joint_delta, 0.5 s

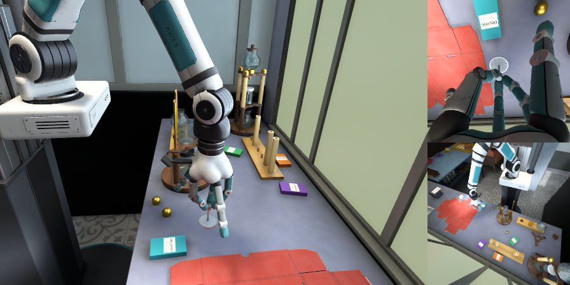R joints 34 34 115 -1 31 -59, 450 -264 131, 0 0 -100, 90 44 0, 9, tips 0 -11 147, 96 -32 143, 8 11 147, -8 11 147, -100 -32 140. Torso joints 732. Base. Camera 349 -737 531, 20 88 -43, 98 -20 4

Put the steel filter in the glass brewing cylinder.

R408313588502600449491t500509495i504499497m495493496r505493496l500500501 B500500500
